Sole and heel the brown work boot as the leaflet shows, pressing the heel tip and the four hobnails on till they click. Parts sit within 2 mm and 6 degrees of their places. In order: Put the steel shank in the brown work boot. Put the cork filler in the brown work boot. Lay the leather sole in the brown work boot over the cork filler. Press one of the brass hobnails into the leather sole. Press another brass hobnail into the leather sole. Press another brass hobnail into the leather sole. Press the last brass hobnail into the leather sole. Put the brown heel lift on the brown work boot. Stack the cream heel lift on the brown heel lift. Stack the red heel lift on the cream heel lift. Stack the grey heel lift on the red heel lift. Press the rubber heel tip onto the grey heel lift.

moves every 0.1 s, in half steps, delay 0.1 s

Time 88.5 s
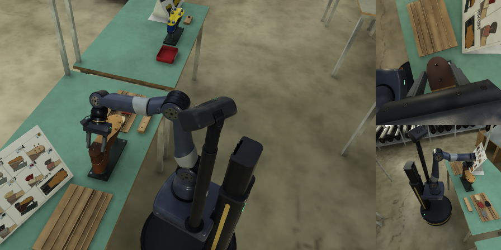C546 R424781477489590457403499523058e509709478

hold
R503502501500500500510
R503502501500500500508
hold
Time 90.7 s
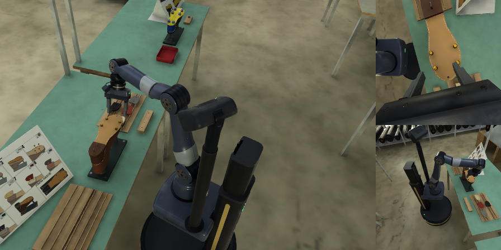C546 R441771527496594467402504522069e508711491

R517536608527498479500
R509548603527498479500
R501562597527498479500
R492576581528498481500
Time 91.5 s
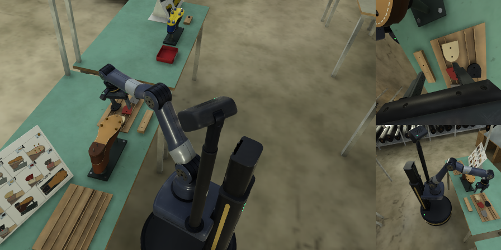C546 R440798563526597504406524526069e490724507

R474582511517502490500
R482558506510500494500
R489536502
R496516500
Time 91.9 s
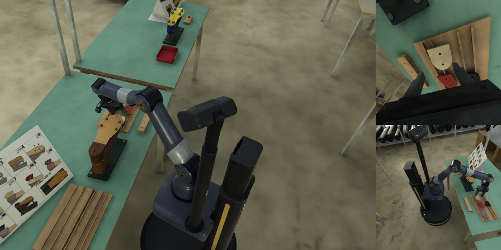C546 R435813565533594513409528530069e480731510

hold
R502500499
hold
R502500499
R499508498501500502500
R497516499
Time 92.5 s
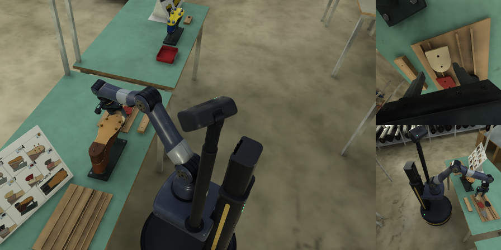C546 R435815565532594513409527530069e479732510

R497522499
R501526497
R505522497
R506516499
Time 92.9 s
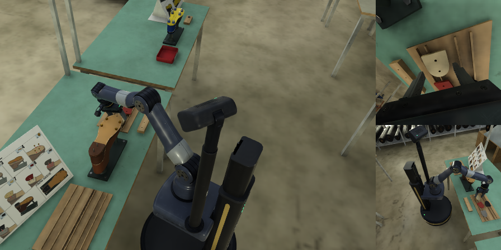C546 R434820565532594514408527530069e478734511

R504508500501500502500
hold
hold
R502502499499500498482
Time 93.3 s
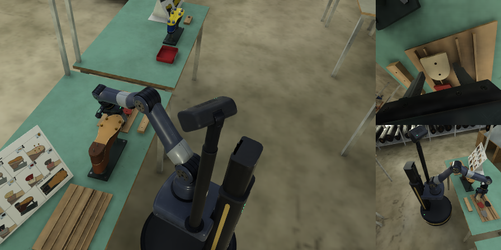C546 R434822565531594514408526530069e478734511

hold
hold
R504500500500500500500
hold
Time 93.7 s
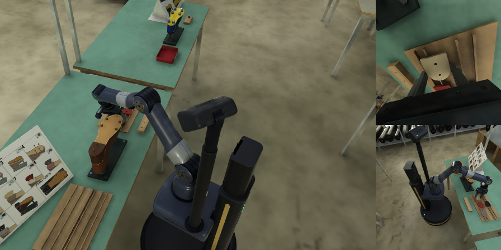C546 R434822565532594514408526530056e478734511

hold
R502500499500500500494
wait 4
R502488499
R503476498500502500500
R508458498501514502500
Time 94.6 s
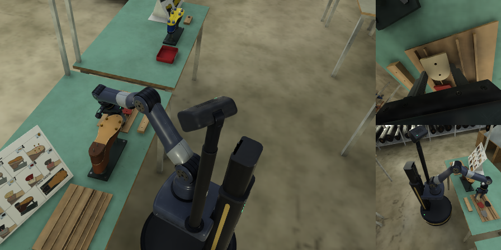C546 R434822565532594514408527530055e478734511

R514446496502526503500
R516440495502542503500
R517442493502556503500
R515444494502562503500
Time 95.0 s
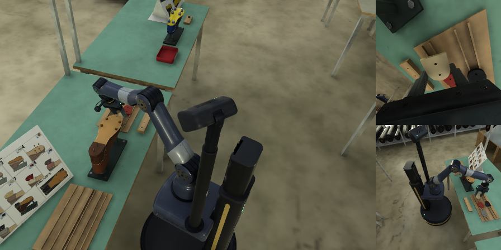C546 R437811564532594509415524547055e482731510

R514446492502562503500
R515446489505562504500
R514446488505562504500
R512446484504562502500
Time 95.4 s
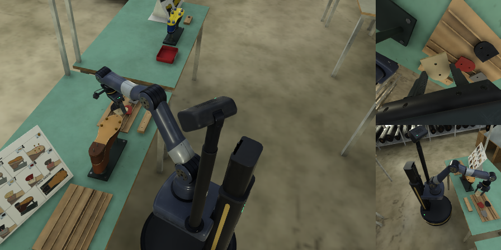C546 R439799562530595496445520581055e485729511

R510448481504564502500
R509448479505564501500
R508450474505562501500
R505452469504562500500
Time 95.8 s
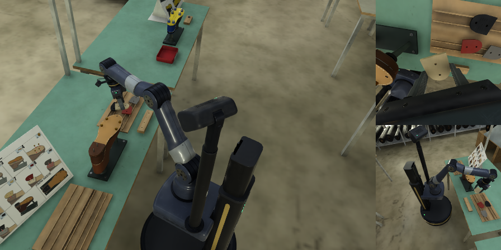C546 R441788559524596487488516598055e489725510

R503456466504564500500
R500460463506564499500
R498462460506562499500
R496466456505562497500
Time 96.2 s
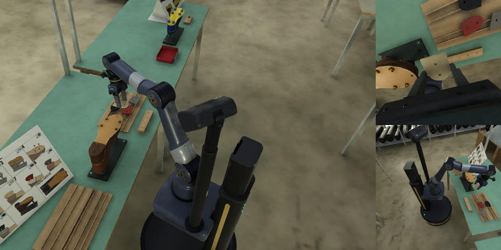C546 R442779551516597481534512593055e494721505

R495470455503562498500
R491474452503562498500
R493476451504562495500
R492480449504564495500
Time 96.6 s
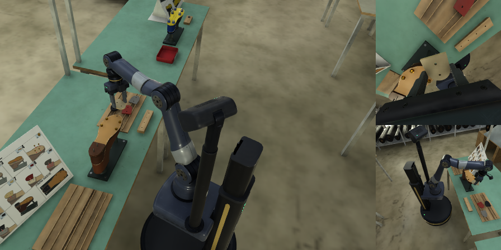C546 R440772542508597479573509568055e499716499

R490482450502562496500
R489484449502562496500
R488488447501562495500
R488490444501564495500
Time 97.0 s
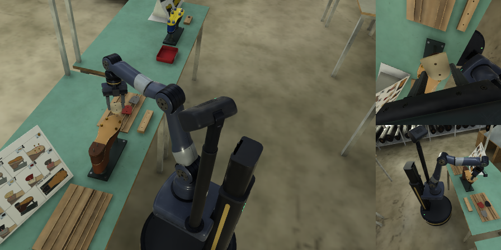C546 R438769531502598479596504528055e504713492

R485490442500562496500
R481490428500550496500
R475494413501534497500
R471498401500518500500
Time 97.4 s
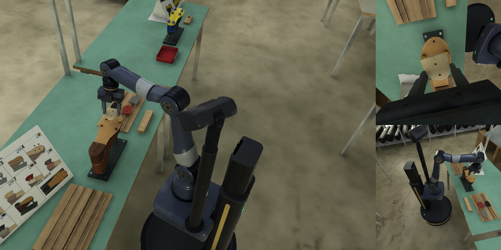C546 R435767517497598479599500485055e508710485

R470500397
R470504397
R471510401
R474514407
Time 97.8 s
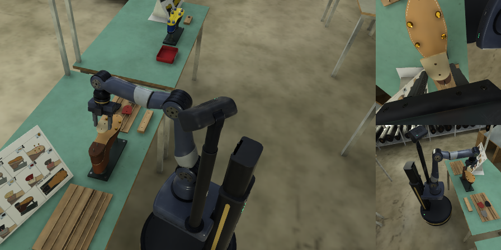C546 R428767495495598480597500477055e510709479

R479516420
R488516444
R494514469
R499508487
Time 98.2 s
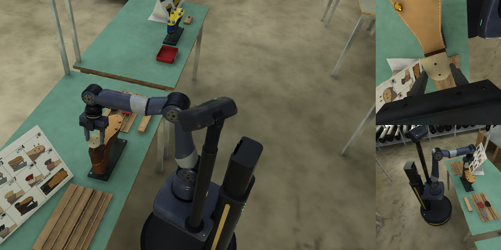C546 R424771478495598480597500477055e509709475

hold
hold
hold
R501506502
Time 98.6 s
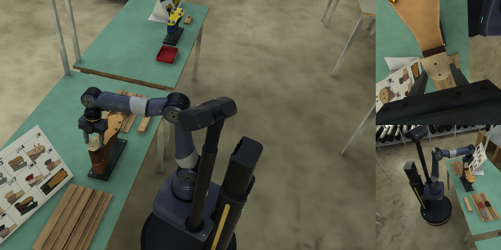C546 R424772476495598479597500477055e509709475

R503514501501502502500
R503516501
R503514501
R503518501
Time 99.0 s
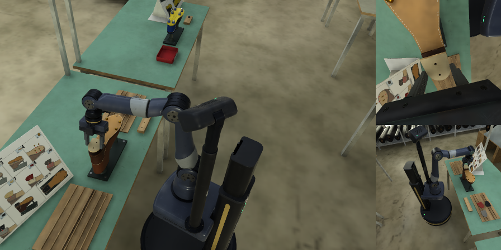C546 R424775476494598480597501476055e510708475

R501522502
R501520502
R503516501
hold
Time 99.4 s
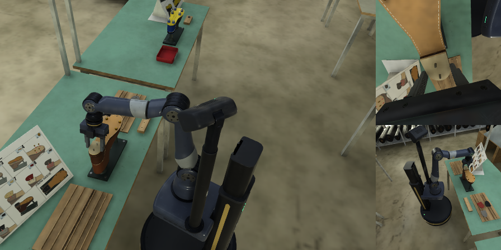C546 R424779476494598480597501476055e509709475

hold
hold
R501502502500500500510
R501502502500500500508
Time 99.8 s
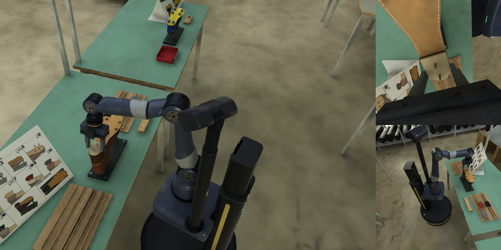C546 R424779476494598480597501476056e509709475

hold
hold
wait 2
R502486499
R503472501
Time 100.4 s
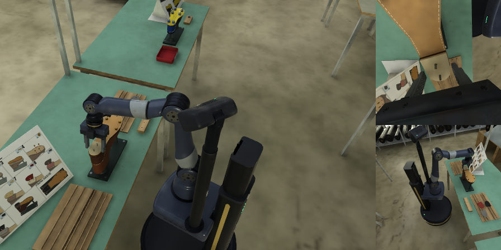C546 R424780476494598480597501476063e509709475

R504460507
R504452519500500500503
R507458549
R514470580
